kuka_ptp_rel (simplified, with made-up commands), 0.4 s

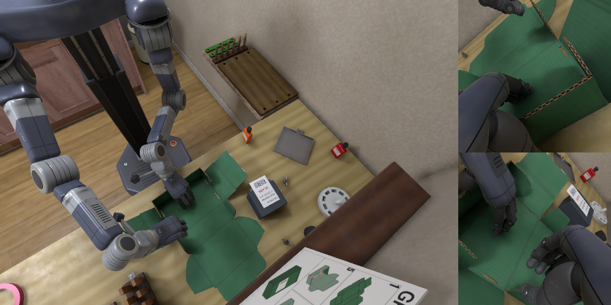R joints -1 68 -38 25 71 -82 -91, 614 -12 108, 8 2 -100, -20 98 0, 20, tips 15 29 125, 21 64 125, 4 64 125, -13 65 122, -28 67 109. L joints -5 12 -30 90 -23 -73 49, 482 52 14, 5 0 -100, -98 -20 -5, 96, tips 15 11 123, 21 -105 124, 4 -106 125, -12 -105 122, -28 -104 103. Torso joints 658. Base. Camera 755 65 953, -34 27 -90, 49 87 7

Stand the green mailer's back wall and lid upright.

R: PTP_REL {A1 -5.42, A2 7.25, A3 2.30, A4 -17.15, A5 1.38, A6 4.56, A7 -8.70}
R: GRIP(20.2)
L: SET_middle({middle_x 0.4, middle_y 2.3, middle_z 0.1})
